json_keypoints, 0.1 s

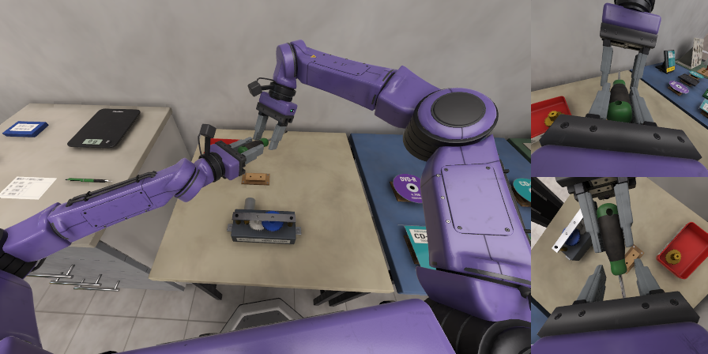R 559 -75 185, -29 35 -89, 79 62 -2, 52. L 529 -37 195, 61 -77 -20, -78 -62 2, 33. Base. Head -8 52. Camera 125 -11 575, 61 -9 -79, -15 -99 0
{"right": {"points": [594.4, -117.0, 291.9, 530.8, -97.1, 185.8, 587.3, -53.0, 184.5]}, "left": {"points": [456.2, 55.0, 218.9, 508.0, -53.8, 195.0, 549.8, -20.6, 194.1]}, "base": [0.0, 0.0, 0.000], "head": [-0.146, 0.908]}

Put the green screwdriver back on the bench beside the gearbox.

{"right": {"points": [594.3, -117.1, 292.2, 530.8, -97.3, 186.1, 587.2, -53.1, 184.8]}, "left": {"points": [456.0, 55.2, 218.9, 520.8, -43.5, 194.9, 536.8, -30.7, 194.6]}}
